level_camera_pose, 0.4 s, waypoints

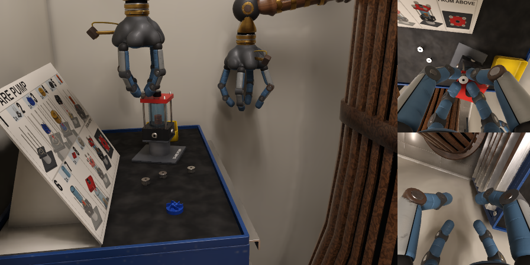R 141 279 1163, 0 100 0, -94 0 33, 66, tips 0 -43 179, 42 0 179, 0 42 179, -42 0 179. L -149 190 955, 0 100 0, -85 0 53, 21, tips 0 20 179, 20 0 179, 0 -21 179, -21 0 179. Base. Camera 382, -1 31 95, 100 2 0
R535570541500600500406500533066t500500500i500500500m500500500r500500500 L463547489500600500415500553021t500500500i500500500m500500500r500500500 B500500500

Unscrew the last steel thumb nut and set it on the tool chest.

Ri501500501m500501501r499500501 L463548489500600500430500571001t500497500i498500500m500503500r506500500
